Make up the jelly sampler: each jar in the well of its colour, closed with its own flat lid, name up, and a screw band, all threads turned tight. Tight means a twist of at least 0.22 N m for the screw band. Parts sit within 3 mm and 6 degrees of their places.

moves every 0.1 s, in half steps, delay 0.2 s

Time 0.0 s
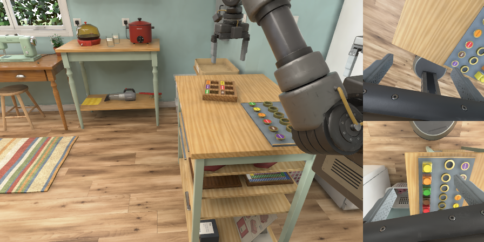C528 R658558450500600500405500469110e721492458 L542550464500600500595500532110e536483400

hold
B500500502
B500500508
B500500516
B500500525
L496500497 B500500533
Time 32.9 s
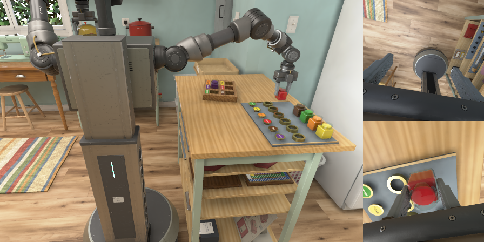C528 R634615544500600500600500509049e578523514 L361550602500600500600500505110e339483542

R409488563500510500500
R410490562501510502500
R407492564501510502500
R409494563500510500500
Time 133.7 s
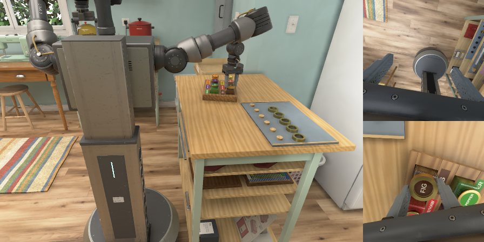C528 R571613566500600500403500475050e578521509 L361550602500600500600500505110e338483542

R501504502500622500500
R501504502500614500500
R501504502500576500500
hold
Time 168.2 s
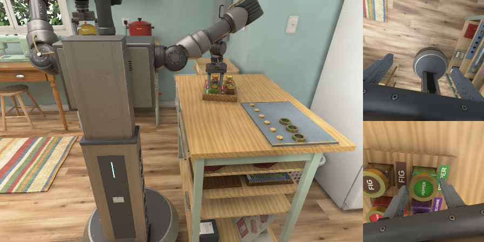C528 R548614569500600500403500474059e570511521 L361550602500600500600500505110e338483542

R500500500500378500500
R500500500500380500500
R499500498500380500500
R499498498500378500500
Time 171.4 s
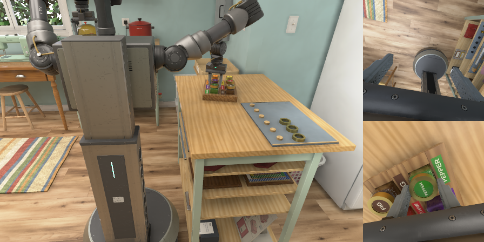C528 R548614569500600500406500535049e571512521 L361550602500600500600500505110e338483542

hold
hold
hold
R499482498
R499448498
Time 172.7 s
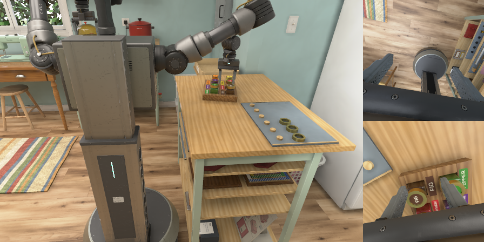C528 R562604555499600500401499516063e575511497 L361550602500600500600500506110e338483542

R583516414499462498500
R584518413499462498500
R584520413499462498500
R583520414499460498500
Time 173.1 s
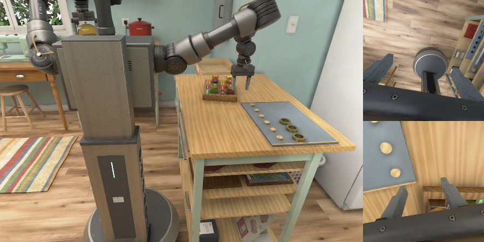C528 R579608536500600501401500486063e574510481 L361551602500600500600500506110e338483542

R581520415499460498500
R581520415499462498500
R580522418500462500500
R582522417500462500500
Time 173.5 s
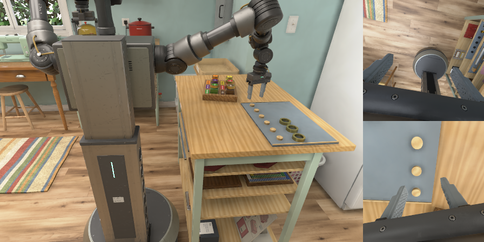C528 R594612521500600500407500464063e571509472 L361550602500600500600500505110e338483542

R581524415499462498500
R579524416499462498500
R572524424499464498500
R557524440499470498500
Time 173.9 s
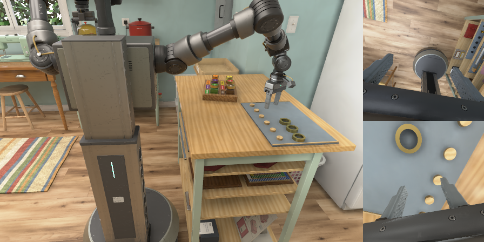C528 R612617503500600500421500439063e571511469 L361550602500600500600500505110e338483542

R535518463499478498500
R516508483
hold
hold
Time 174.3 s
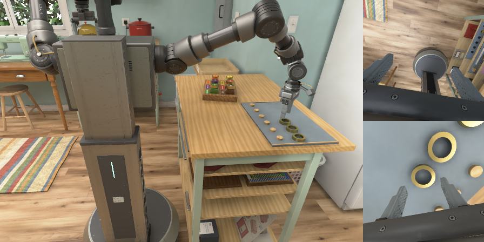C528 R623621490500600500435500424063e574514469 L361550602500600500600500505110e338483542

hold
R500500500
hold
R500512500
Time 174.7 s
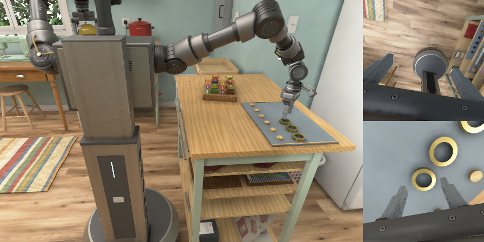C528 R624621490501600500436500423063e574515470 L361550602500600500600500506110e338483542

R501534497
R501546497
R502540499
R500524500
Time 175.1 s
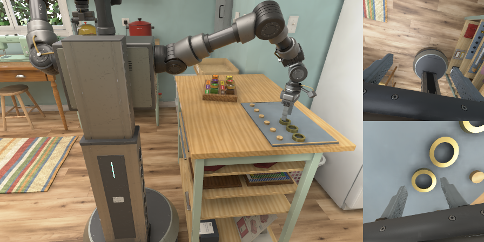C528 R624624490500600500436500423063e575516470 L361550602500600500600500505110e338483542

R500512500500500500500
R499502498500500500474
hold
R500500500
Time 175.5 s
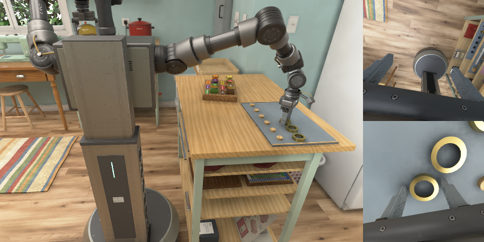C528 R624630490500600500436500423063e576520470 L361550602500600500600500505110e338483542

hold
hold
hold
R500486500
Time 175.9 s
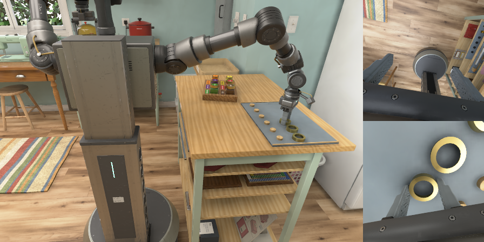C528 R624630490500600500436500423050e576520470 L361550602500600500600500505110e338483542

R499460503
R487438518500478500500
R468430543500438500500
R448438566500406500500
R439452579500392500500
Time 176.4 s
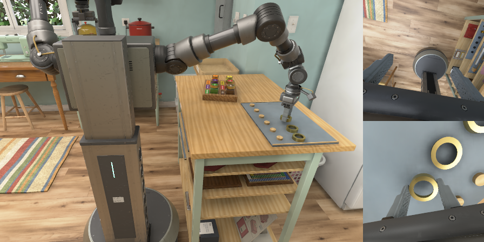C528 R623624491500600500439500420050e574516470 L361550602500600500600500505110e338483542

R436464587501390502500
R437472589501390502500
R436476587501392502500
R434478588500392500500
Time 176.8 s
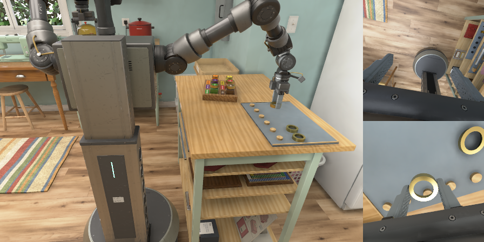C528 R612614505501600500503500400050e569503478 L361551602500600500600500506110e338483542

R433480589500390500500
R434482591501390502500
R434486588501392502500
R435486590501392502500
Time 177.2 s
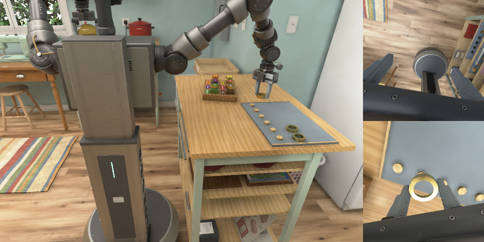C528 R600609523501600500570499429050e565496489 L361550602500600500600500505110e338483542

R433490589500390500500
R434490591500390500500e487494555
R433492589500392500500e498508541
R434492588501392502500e509518536
